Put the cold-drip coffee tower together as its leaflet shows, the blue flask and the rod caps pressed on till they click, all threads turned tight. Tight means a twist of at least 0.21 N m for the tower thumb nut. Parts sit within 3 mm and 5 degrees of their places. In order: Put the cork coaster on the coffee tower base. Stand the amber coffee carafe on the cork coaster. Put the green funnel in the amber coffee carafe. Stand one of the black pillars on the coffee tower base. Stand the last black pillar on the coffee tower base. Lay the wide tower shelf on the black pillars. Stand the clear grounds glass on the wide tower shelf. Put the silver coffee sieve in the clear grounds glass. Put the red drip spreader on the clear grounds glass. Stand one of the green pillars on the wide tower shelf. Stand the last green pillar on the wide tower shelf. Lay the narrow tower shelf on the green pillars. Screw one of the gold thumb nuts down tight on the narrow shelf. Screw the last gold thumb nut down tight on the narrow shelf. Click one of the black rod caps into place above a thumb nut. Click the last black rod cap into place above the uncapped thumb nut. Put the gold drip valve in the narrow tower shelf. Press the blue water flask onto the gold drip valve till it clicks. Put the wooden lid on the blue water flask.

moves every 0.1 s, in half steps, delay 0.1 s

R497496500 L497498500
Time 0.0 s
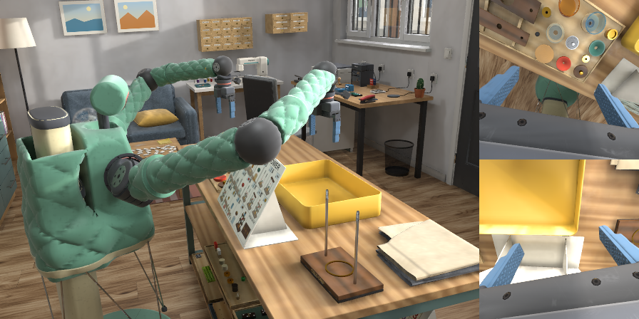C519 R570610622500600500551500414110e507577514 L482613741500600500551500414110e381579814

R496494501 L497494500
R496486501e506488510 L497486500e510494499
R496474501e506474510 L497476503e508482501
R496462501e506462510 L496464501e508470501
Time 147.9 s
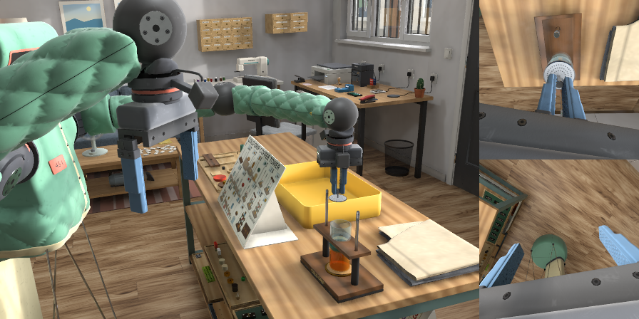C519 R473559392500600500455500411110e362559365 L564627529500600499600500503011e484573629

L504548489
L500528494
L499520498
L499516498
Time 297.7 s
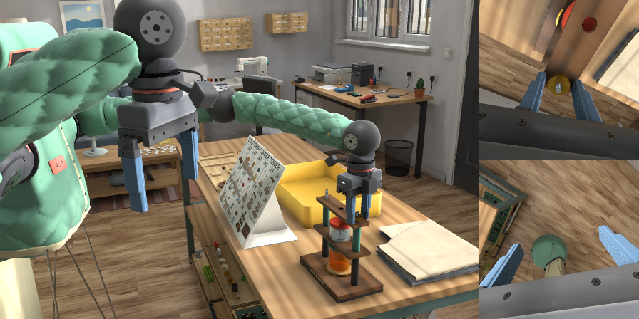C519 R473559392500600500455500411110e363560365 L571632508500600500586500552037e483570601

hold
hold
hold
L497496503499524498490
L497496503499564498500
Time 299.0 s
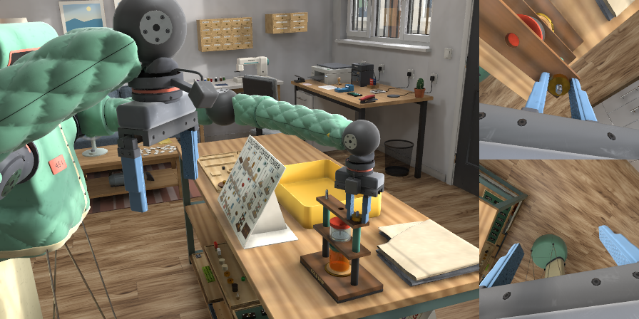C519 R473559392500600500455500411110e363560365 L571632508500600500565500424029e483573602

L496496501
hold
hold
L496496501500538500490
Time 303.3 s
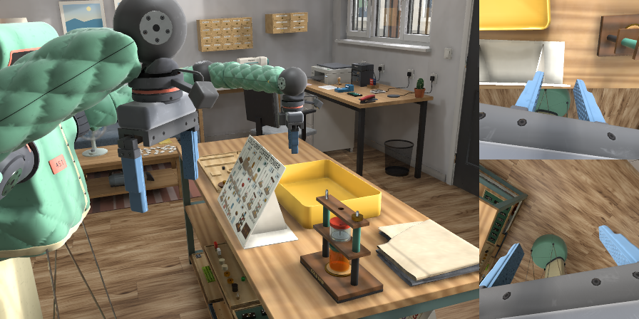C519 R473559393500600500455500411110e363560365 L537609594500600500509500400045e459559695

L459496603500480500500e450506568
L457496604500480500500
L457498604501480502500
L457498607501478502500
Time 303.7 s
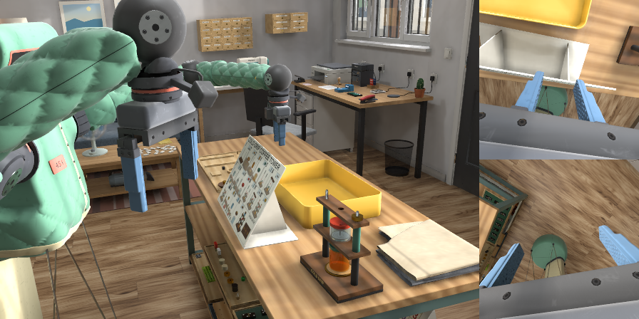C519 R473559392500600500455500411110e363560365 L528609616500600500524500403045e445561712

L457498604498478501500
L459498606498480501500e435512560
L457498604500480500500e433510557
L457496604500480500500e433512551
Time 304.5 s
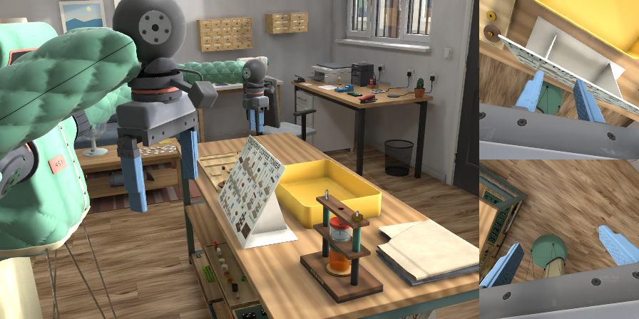C519 R473559392500600500455500411110e363560365 L511609661500600500553500416045e411567739

L457500604500480500500
L459502606501480502500
L459508603501480502500e434516527
L459522600500482500500e430516525
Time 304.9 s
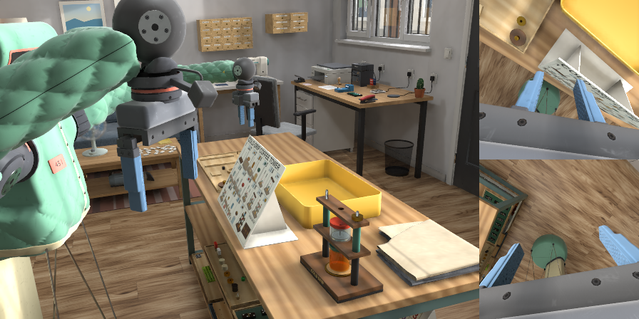C519 R473559393500600500455500411110e363560365 L502610683500600500566500425045e394571747

L463540592500486500500
L472566569
L480592548
L486604536
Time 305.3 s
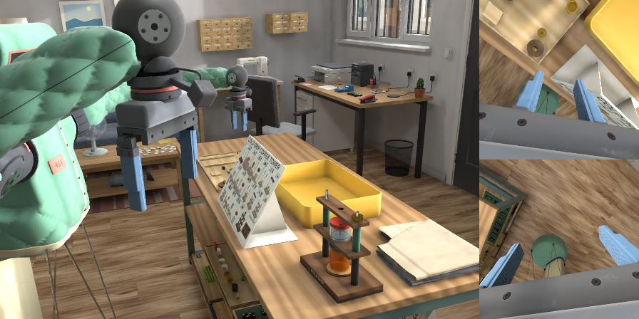C519 R473559393500600500455500411110e363560365 L496624699500600500570500429045e381577751

L486604530
L485604531
L485602531e490512501
L486600530e496508501
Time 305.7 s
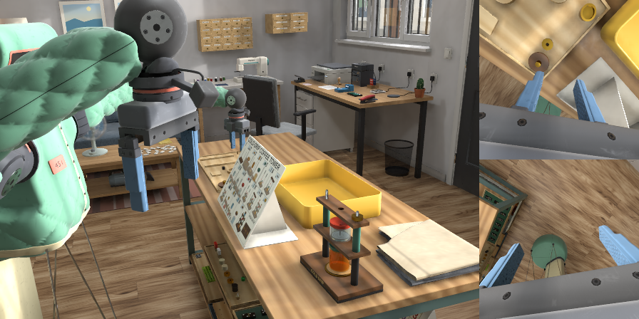C519 R473559393500600500455500411110e363560365 L493647706499600500570500429045e376581752

L485602531
L486590527
L490574522
L492552515
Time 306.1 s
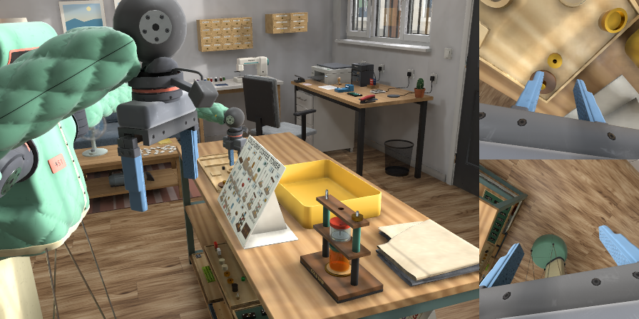C519 R473559393500600500455500411110e363560365 L491667712499600500570500429045e375583752

L493532511
L497512505
hold
hold
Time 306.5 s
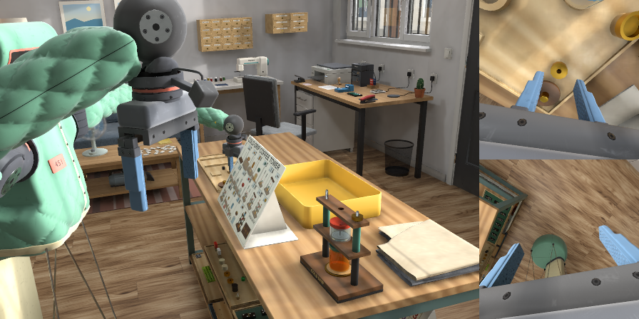C519 R473559393500600500455500411110e363560365 L490672713500600500570500429045e375584752

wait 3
L500498497
hold
hold
L498498501
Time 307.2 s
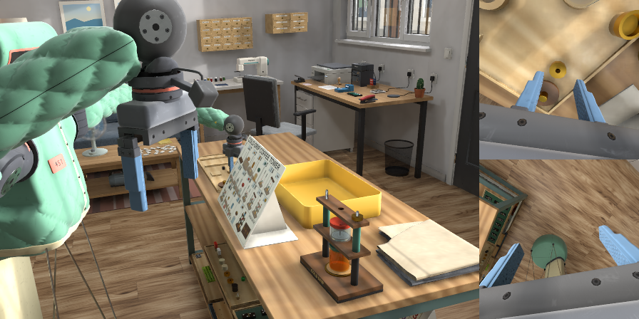C519 R473559393500600500455500411110e363560365 L491672713500600500570500429045e375584752

hold
L497502500
L496518501500498500500
L497534503
L497540503
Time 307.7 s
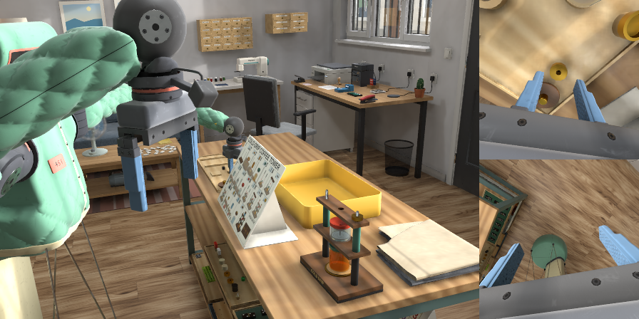C519 R473559393500600500455500411110e363560365 L490676713499600500571500429045e376585752

L497538503
L497530500
L499518498
L497506500
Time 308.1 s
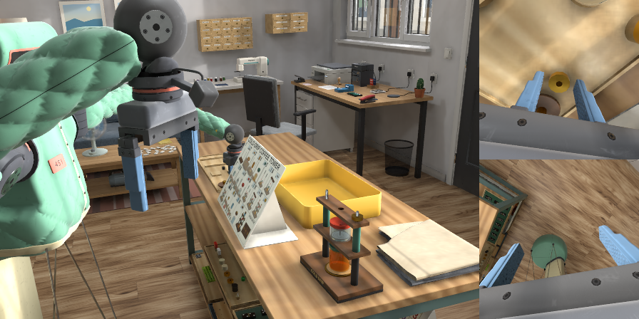C519 R473559393500600500455500411110e363560365 L490683713499600500571500429045e377586752

hold
L497498500502500499460
L500498500502500499460
L500498500500500500460
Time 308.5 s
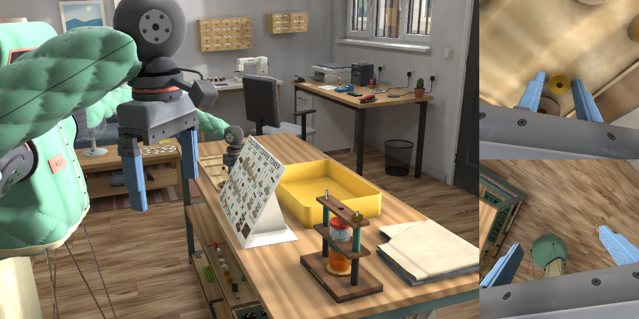C519 R473559393500600500455500411110e363560365 L490684713500600500571500429029e377586752

hold
L497494500
L497482500
L498468501
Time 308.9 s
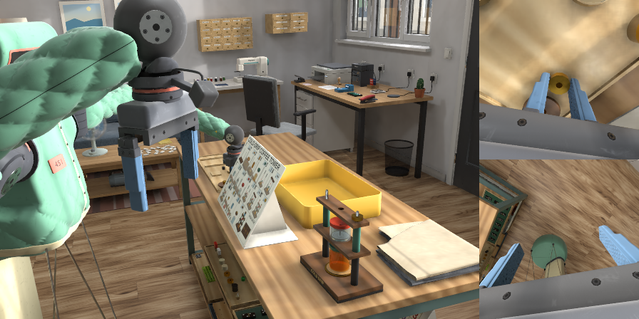C519 R473559393500600500455500411110e363560365 L490682713500600500571500429029e377586752

L498468501
L497474500
L499484498
hold
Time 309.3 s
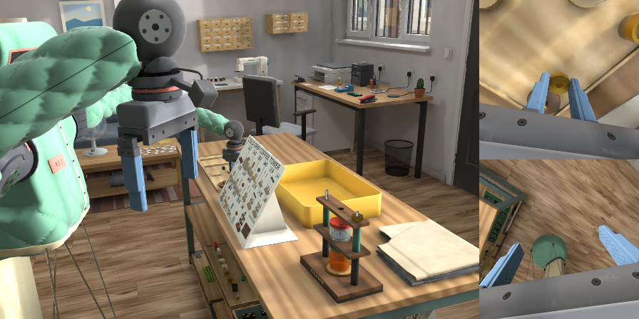C519 R473559393500600500455500411110e363560365 L490677713500600500571500429029e376585752

hold
hold
L499470496
L502442490
L506416482e508484501
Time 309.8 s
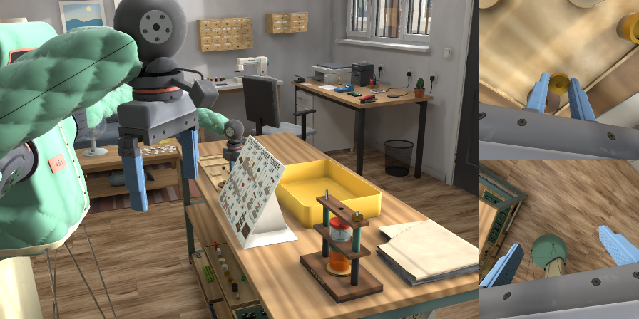C519 R473559393500600500455500411110e363560365 L490673712500600500571500429029e375584752

L508404472
L513394466
L513396466500498500500
L513394466500496500500
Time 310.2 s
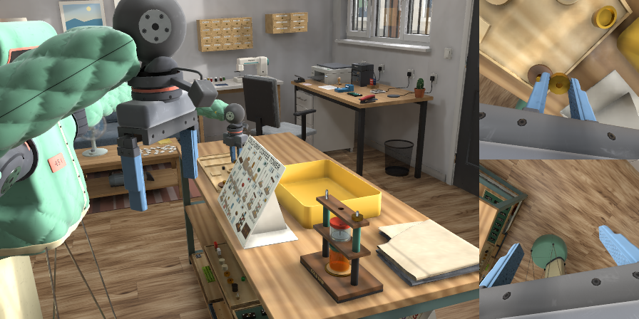C519 R473559393500600500455500411110e363559365 L493653706500600500571500429029e376581752

L513394466500492500500
Re507496502 L513394466498490501500e536476490
L513396466498486501500
L513394466500484500500
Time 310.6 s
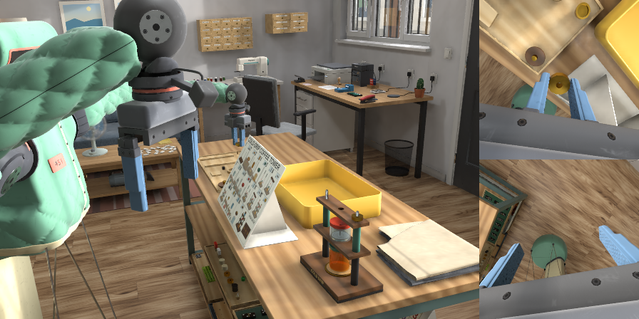C519 R473559393500600500455500411110e363560365 L496631699500600500575500434029e381577751

L513402460500482500500
L520420446500476500500
L527442433500470500500e567470477
L531464422500466500500
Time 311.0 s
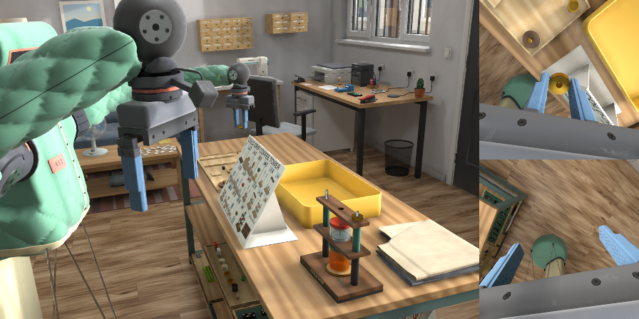C519 R473559393500600500455500411110e363560365 L500612689500600500585500447029e391572748

L532482418500464500500
L531494419500462500500
L529496417500462500500
L529498417499464498500e577482461
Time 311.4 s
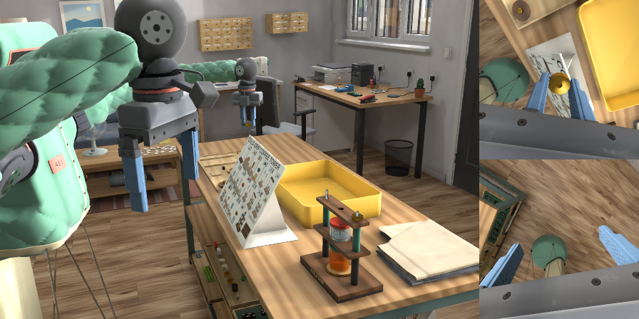C519 R474559392500600500455500411110e363560365 L508609671499600500596501473029e406568742

L531498416499464498500e574476458
L531498419499462498500
L532498420500462500500
L534496419500464500500
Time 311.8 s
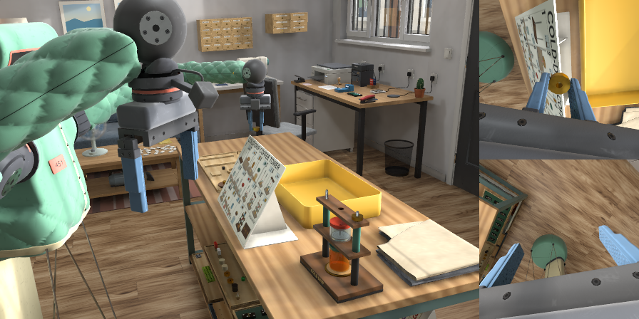C519 R473559392500600500455500411110e363560365 L515609652500600500600500501029e420564733

L531498419499464498500
L531498419499462498500e571484445
L531498419499462498500e570480440
L531496419500464500500e570486438
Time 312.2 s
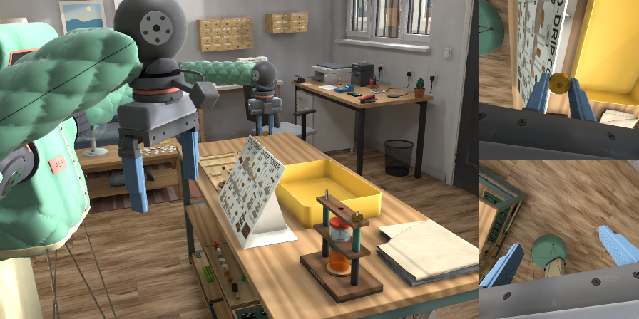C519 R473559392500600500455500411110e363560365 L522609634499600500596501528029e434560722

L531496419500462500500e569492436
L532496418499462498500e568488432
L532498420499464498500
L531498419499464498500
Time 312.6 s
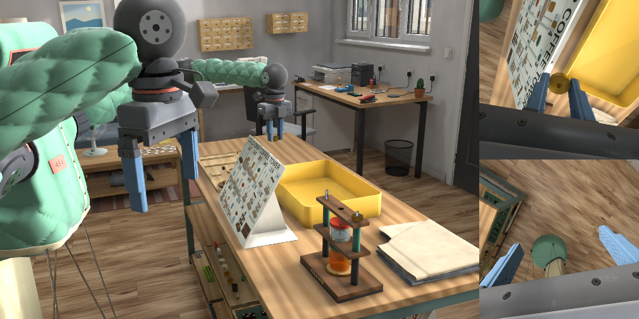C519 R473559392500600500455500411110e363560365 L530609616499600500584501554029e447557710

L531496422500462500500
L531496422500462500500
L531498419499464498500
L531498419500464497500
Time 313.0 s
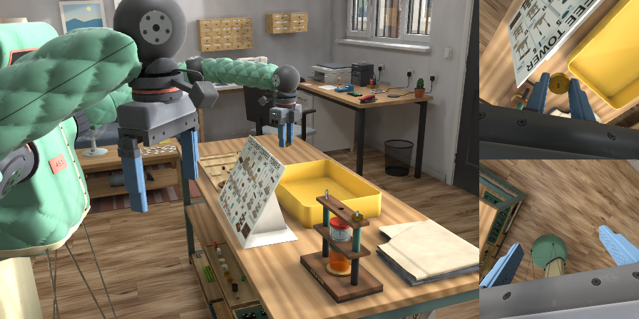C519 R473559392500600500455500411110e363560365 L537609598499600500566501575029e458555695

L531498419502462499500e551492415
L531500419500462500500e550492410
L531504422499464498500e547496410
L532512420499464498500e546506409
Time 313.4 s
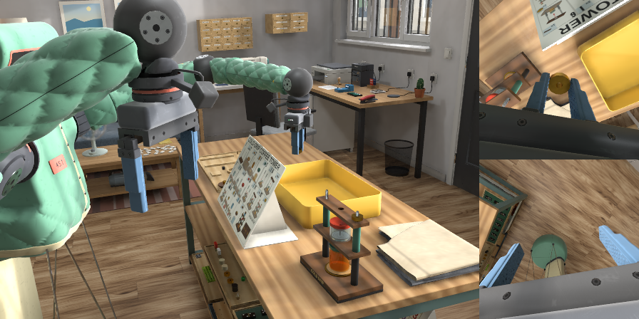C519 R473559392500600500455500411110e363560365 L545610580499600500542500591029e467553679

L532516418499464498500
L533520415499470498500
L534522411500478497500
L533522415502488499500
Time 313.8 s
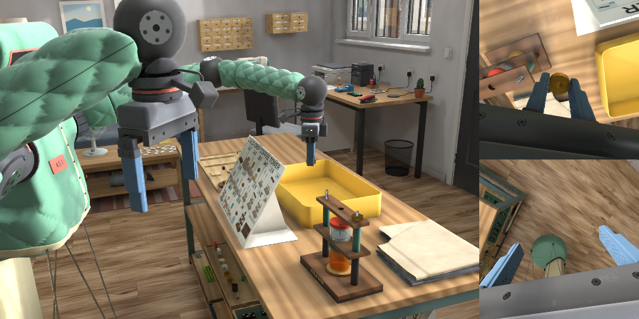C519 R473559392500600500455500411110e363560365 L552614561500600500519501598029e476554660

L526522428500496500500
L518520453
L511518473
L504514486
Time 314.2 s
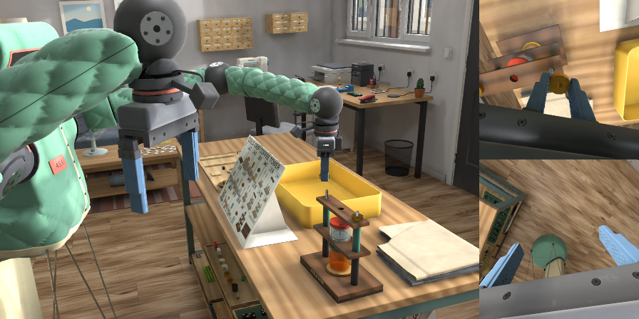C519 R473560392500600500455500411110e363560365 L558619547499600500515500599029e479558647

L501512492
hold
hold
L498496501
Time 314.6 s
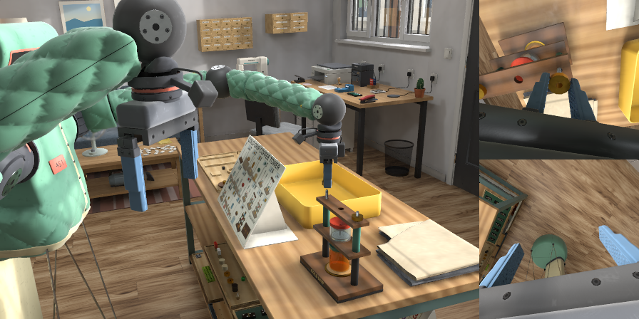C519 R473559392500600500455500411110e363560365 L559622545500600500515500599029e480559646

hold
hold
hold
L495496504
L497496505
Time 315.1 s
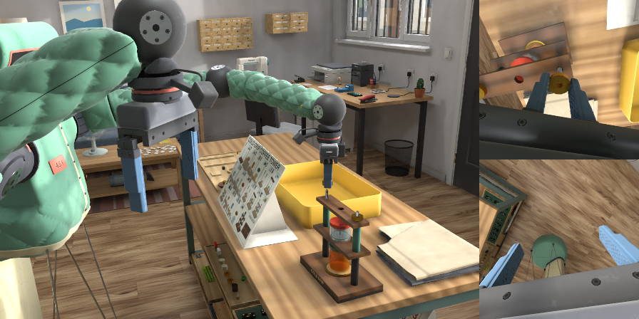C519 R473559392500600500455500411110e363560365 L559622545500600500515500599029e480559646

L497496505
hold
hold
hold
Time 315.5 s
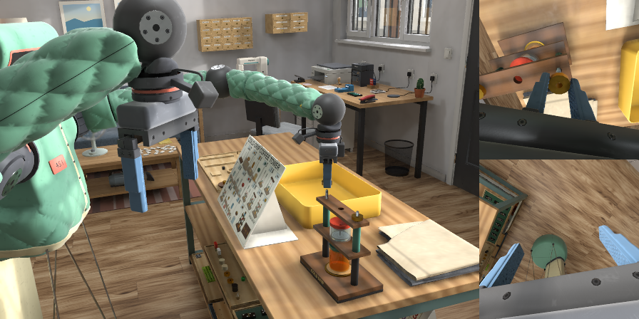C519 R473559392500600500455500411110e363560365 L558622546500600500515500599029e480559646

L498502501
L497508500
L496512501
L497512503
L497510503
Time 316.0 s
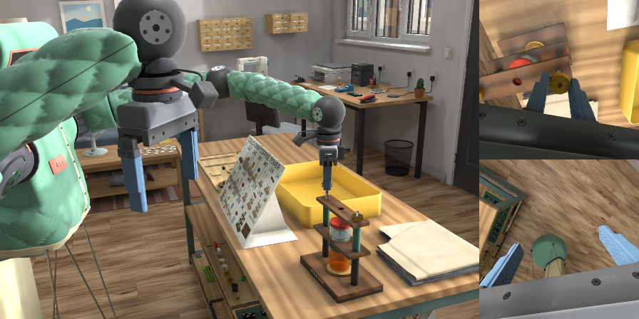C519 R473559392500600500455500411110e363560365 L558625545500600500515500599029e480560646

L497508503
L497504503
hold
hold
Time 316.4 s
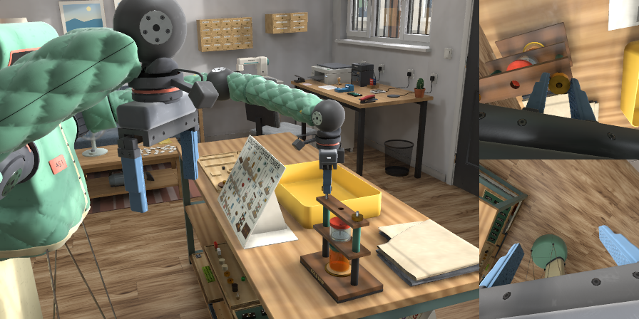C519 R473559392500600500455500411110e363560365 L558626545500600500515500599029e480561646

L497508503
L497518503
L497518503
L497512503500506500500
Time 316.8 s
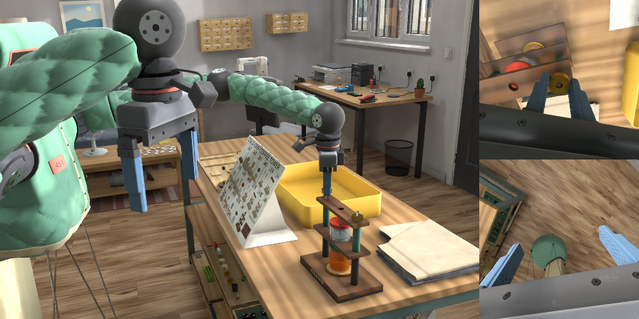C519 R473559392500600500455500411110e363560365 L558629545500600500515500599029e481563646

L497504503500542500500
L497500503500582500500e504518483
L497500503500602500500
L498500501499604498500
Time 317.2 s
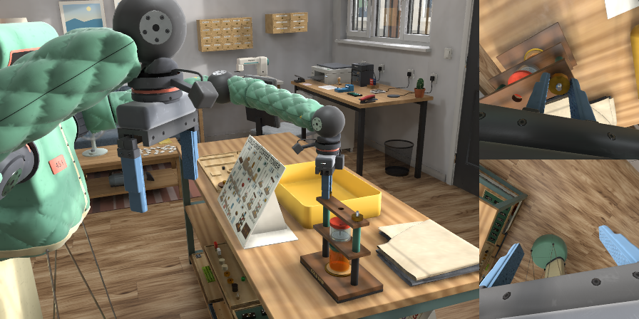C519 R473559392500600500455500411110e363560365 L558630545500600500553500585027e481564646

L498500501500606500500
L497500503500604500500
L497500503498606501500e506516482
L497500503498604501500
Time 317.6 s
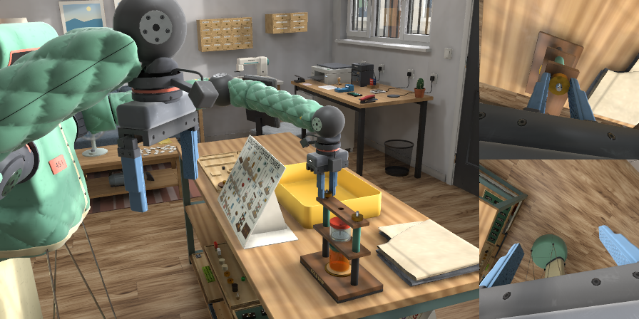C519 R473559392500600500455500411110e363560365 L558630545500600500597500523027e481567647

L497500503498604501500
L497500503498604501500
L497500503498604501500
L497500503500606500500
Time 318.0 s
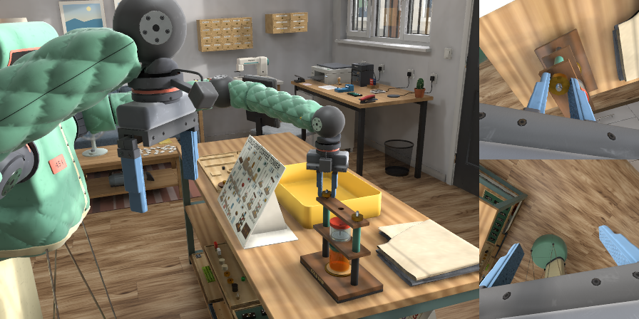C519 R473559392500600500455500411110e363560365 L559631545500600500586500448027e481569647

L497500503500606500500
L497500503501602502500
L497500503501602502500e505510478
L497500503500604500500
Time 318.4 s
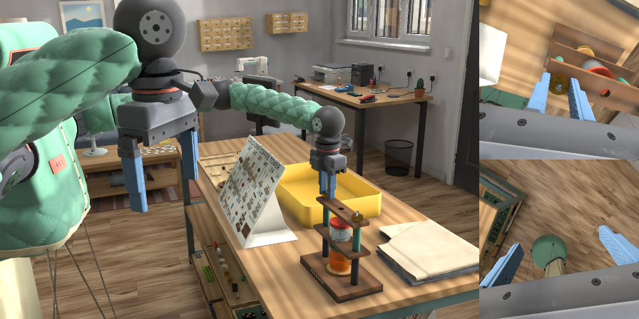C519 R473559392500600500455500411110e363560365 L559631545500600500525500403027e481570647

L495500504500606500500
L495500504501596502500
L495500504501562502500
L495500504500524500500
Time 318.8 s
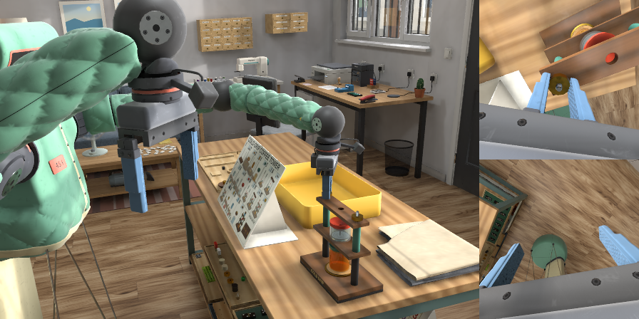C519 R473559392500600500455500411110e363560365 L559631545500600500455500411027e481571647

hold
hold
L495500504501500502511
hold
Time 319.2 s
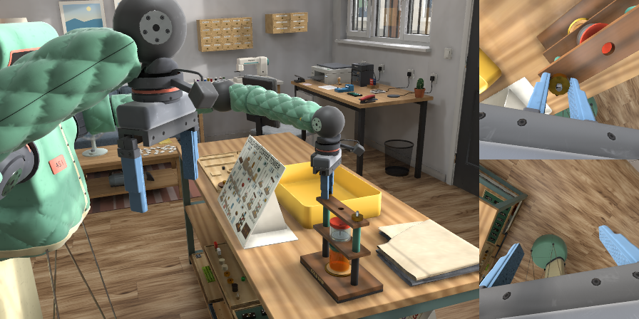C519 R473559392500600500455500411110e363560365 L559631545500600500451500413027e481571647

hold
hold
hold
hold
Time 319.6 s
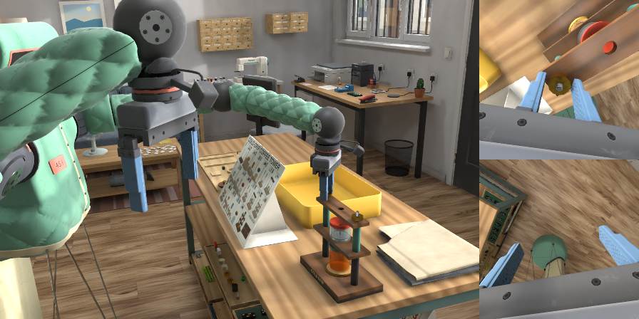C519 R473559392500600500455500411110e363560365 L558631545500600501451500413038e481572647

L498496501499476498500
L498494501499434498500
L498494504500406500500
L497494503500396500500e505496478
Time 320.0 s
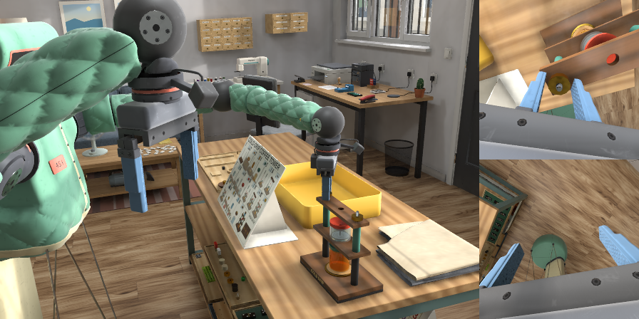C519 R473559392500600500455500411110e363560365 L558631545500600500491500400038e481571647

L497496503500396500500
L498496501500394500500
L497498503500394500500
L497498503500398500500
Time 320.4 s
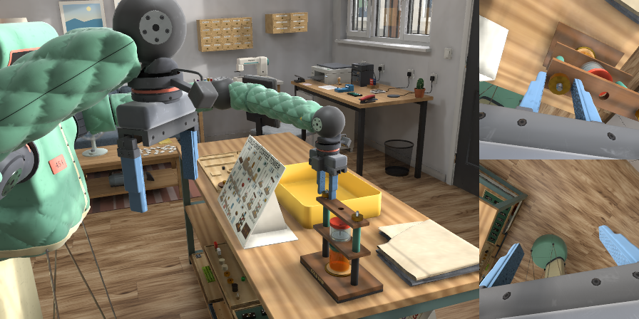C519 R473559392500600500455500411110e363560365 L558631545499600501564501423038e481569647

L497498503499396498500
L498496501499394498500e503496482
L498496501500396500500
L497496503500396500500
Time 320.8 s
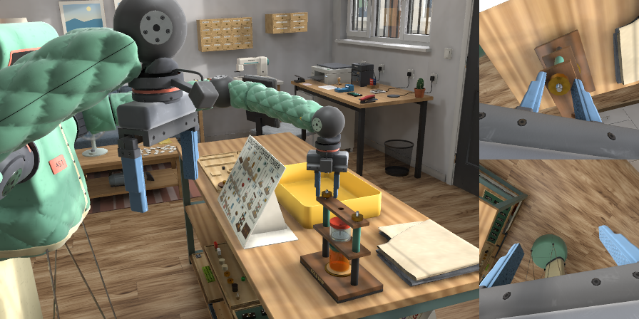C519 R473559392500600500455500411110e363560365 L558631545500600500600500490038e481567647

L497496503500396500500
L498496501500396500500
L498498501500396500500
L497498503500396500500
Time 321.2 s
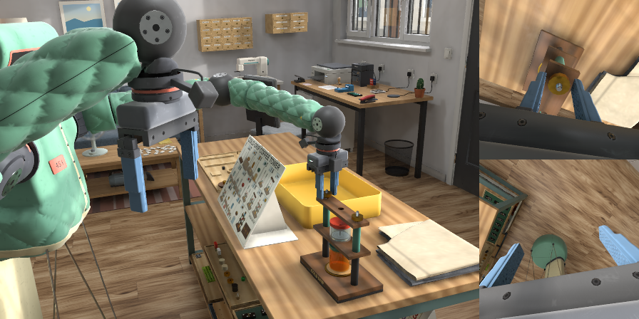C519 R473559392500600500455500411110e363560365 L558631545499600500577501563038e481566647

L497496503500394500500e503494479
L497496503502396499500
L498496501502396499500
L498496501499394498500
